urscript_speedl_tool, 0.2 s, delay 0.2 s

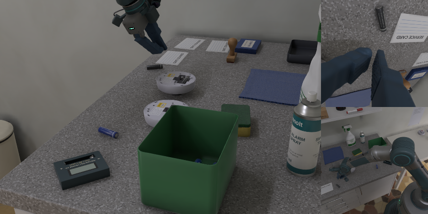R -13 360 1086, 40 87 27, 37 -43 82, 6. Camera 443, -1 45 89, 100 3 0

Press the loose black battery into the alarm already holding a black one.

speedl(in_tool([0.058, 0.043, 0.041, 0.04, 0.38, -0.80]), a=5)
rq_move(148)
